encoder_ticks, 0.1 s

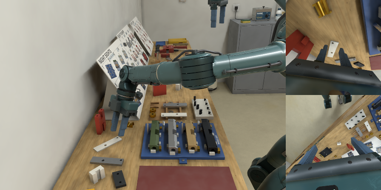R joints 130 33 -100 98 -55 98 -115, 399 -119 342, 0 0 -100, 0 100 0, 110. L joints 87 46 -103 68 -109 78 -80, 578 425 35, 11 36 -93, -96 29 0, 38. Torso joints 412. Base. Camera 66 1006 510, 51 -76 -41, -84 -54 -6
3530,2421,914,3166,1423,3162,739,110,3032,2571,874,2820,811,2931,1141,38,412,0,0,2048

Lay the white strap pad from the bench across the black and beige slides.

3531,2421,914,3166,1423,3162,740,110,3013,2569,872,2815,802,2906,1150,38,412,0,0,2048
